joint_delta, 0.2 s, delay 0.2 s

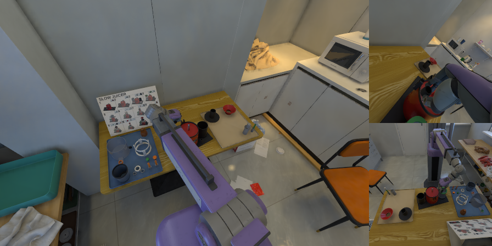R joints -11 83 87 -47 -80 90, 662 -27 947, 5 -16 -99, 30 -94 16, 16, tips 16 31 122, 24 63 123, 6 60 123, -8 29 65, -17 31 57. Torso joints 694. Base. Head -20 49. Camera 30 144 1672, 62 -23 -75, -35 -94 0

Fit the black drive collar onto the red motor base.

R567514464496500475485t501509497i499495499m500498499r500500498l501500500 B500500500
